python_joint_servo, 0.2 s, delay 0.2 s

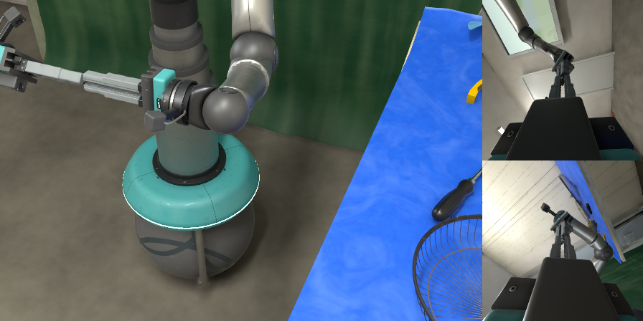R joints 95 35 -134 90 44 54 167, 419 42 208, -1 100 0, -66 -1 -75, 6. L joints 25 12 9 86 101 -99 -167, 419 67 208, 0 -100 0, 16 1 -99, 6. Torso joints 188. Camera 1119 605 823, -68 -28 -68, -36 93 -2
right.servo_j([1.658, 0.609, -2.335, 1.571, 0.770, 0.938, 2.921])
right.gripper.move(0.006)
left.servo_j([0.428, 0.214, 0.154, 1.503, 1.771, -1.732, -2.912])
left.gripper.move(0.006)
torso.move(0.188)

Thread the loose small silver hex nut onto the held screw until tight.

right.servo_j([1.658, 0.609, -2.335, 1.571, 0.770, 0.938, 2.919])
right.gripper.move(0.000)
left.gripper.move(0.024)
